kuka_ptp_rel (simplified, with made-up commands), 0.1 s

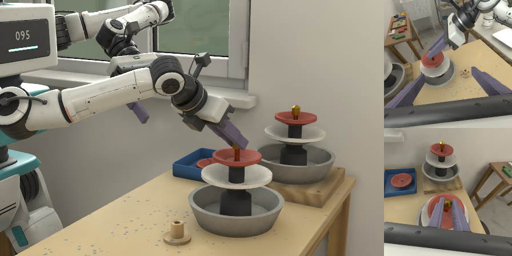R joints 67 3 -40 51 -111 67 -39, 681 68 971, 31 69 -65, 92 -40 0, 21. L joints 106 38 -103 129 -134 68 85, 511 53 1026, 73 -26 -63, -33 -94 0, 128. Torso joints 350. Base. Camera 1065 -995 1300, -41 88 -26, 91 42 0

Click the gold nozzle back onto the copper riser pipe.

R: PTP_REL {A1 -0.01, A2 -0.40, A3 -0.40, A4 -1.11, A5 -0.13, A6 -0.28, A7 -0.47}
R: GRIP(0.0)
L: PTP_REL {A1 -0.02, A2 0.03, A3 -0.01, A4 -0.08, A5 0.02, A6 -0.09, A7 -0.07}
